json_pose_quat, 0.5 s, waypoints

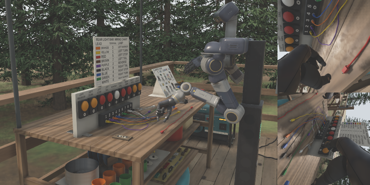R 399 -440 289, 71 0 -71, 0 100 0, 96, tips 15 -12 123, 21 106 124, 4 106 125, -13 107 122, -28 104 102. L 351 245 81, 0 60 -80, -100 4 3, 12, tips 15 -28 124, 15 -67 126, 6 -44 74, -10 -40 66, -21 -40 59. Base. Camera -225 1652 556, 45 -87 -20, -89 -46 0
{"right": {"position": [0.399, -0.440, 0.289], "rotation": [0.384, 0.000, 0.923, 0.001], "gripper": 0.096, "thumb": [0.015, -0.012, 0.123], "index": [0.021, 0.106, 0.124], "middle": [0.004, 0.106, 0.125], "ring": [-0.013, 0.107, 0.122], "little": [-0.028, 0.104, 0.102]}, "left": {"position": [0.351, 0.245, 0.081], "rotation": [0.220, -0.654, 0.687, 0.228], "gripper": 0.012, "thumb": [0.015, -0.028, 0.124], "index": [0.015, -0.067, 0.126], "middle": [0.006, -0.044, 0.074], "ring": [-0.010, -0.040, 0.066], "little": [-0.021, -0.040, 0.059]}, "base": [0.000, 0.000, 0.000]}

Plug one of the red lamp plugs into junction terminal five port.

{"right": {"position": [0.400, -0.439, 0.289], "rotation": [0.384, -0.001, 0.924, 0.000]}, "left": {"position": [0.341, 0.243, 0.079], "rotation": [0.223, -0.664, 0.679, 0.220], "index": [0.015, -0.066, 0.126], "ring": [-0.010, -0.041, 0.066]}}
